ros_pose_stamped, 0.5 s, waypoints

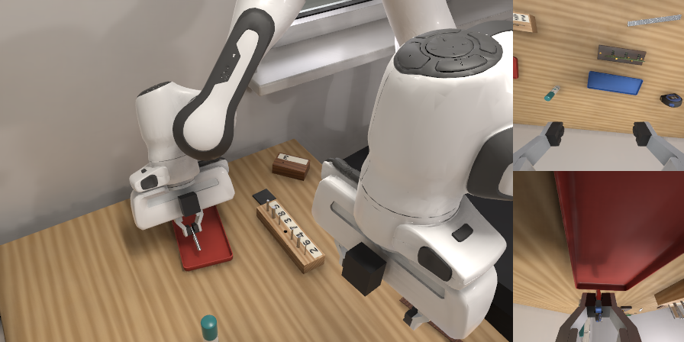R 628 -443 849, 8 43 -90, -98 19 0, 6. L 616 -22 1116, 0 0 -100, 0 100 0, 80. Camera 913 140 1554, -46 -60 -66, -79 61 0
right_pose: {position: {x: 0.6276, y: -0.4433, z: 0.8493}, orientation: {x: -0.618, y: 0.753, z: 0.146, w: 0.174}}
right_gripper: {position: 0.0060}
left_pose: {position: {x: 0.6160, y: -0.0219, z: 1.1163}, orientation: {x: 0.000, y: 1.000, z: 0.000, w: 0.000}}
left_gripper: {position: 0.0800}

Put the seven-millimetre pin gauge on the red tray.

right_pose: {position: {x: 0.6276, y: -0.4390, z: 0.8404}, orientation: {x: -0.618, y: 0.753, z: 0.145, w: 0.173}}
right_gripper: {position: 0.0035}
left_pose: {position: {x: 0.6159, y: -0.0213, z: 1.1163}, orientation: {x: 0.000, y: 1.000, z: 0.000, w: 0.000}}
